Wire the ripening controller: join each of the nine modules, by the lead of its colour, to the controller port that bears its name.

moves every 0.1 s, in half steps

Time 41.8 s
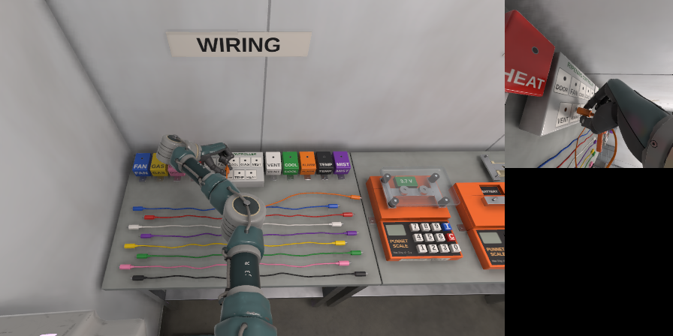C558 R486711386558575469549498587006t515528624i516554626m506543574r491540566l478539560e499661317

Rt502520494i503483492m500500497r500500497
Rt501519495i502487494m500500497l501500497
Rt501518494m500500497r500500497
R498498496i503485493m500500497r500500497l501500497
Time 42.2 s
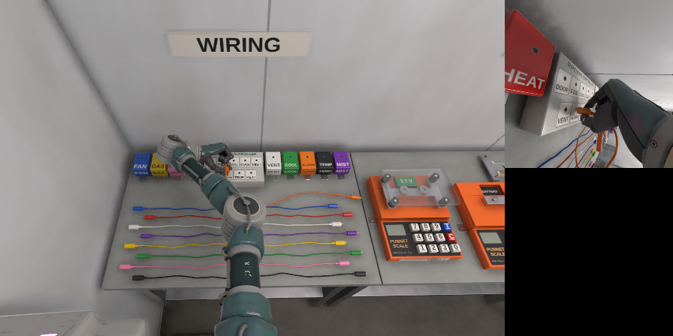C558 R486711385558575468549498587002t515531624i516554626m506543571r491540563l479539557e499661317

R498498494t502516495i503483492m500500497
Ri503481491m500500497r499500497l500500498
Rt502516495i504481491m500500497l500500498
Rt502518494i503480491m500500497r500501497l500500498
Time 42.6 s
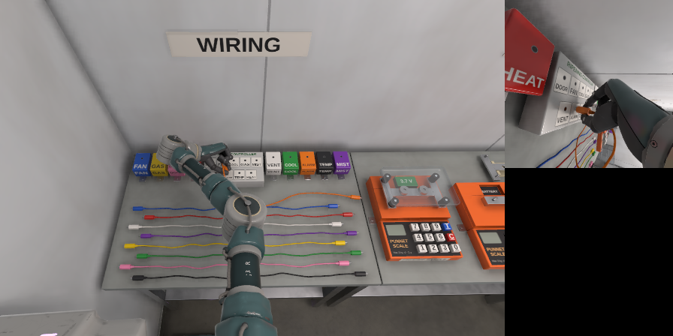C558 R486711385558575468549498587000t515537622i520546623m506544567r490540559l479539554e500661317

Rt502515494i501486493m500500497r500501498l500501498
Rt502509497i501493497r500501498
Ri501492497m500501498r500501499l500501499
hold
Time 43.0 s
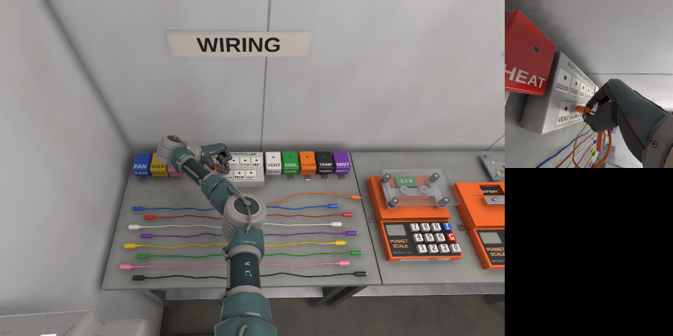C558 R486711385558575468549498587000t514537622i517547623m506544564r490541557l479540552e500661317

Rt503506498i501496498m500500501r500501501l500500501
Rt502499501i499507501m500498504r500500504l501498502
Rt502493502i498516502m500499506r500499508l500499505
Rt501492502i498516502m500500505l500499504
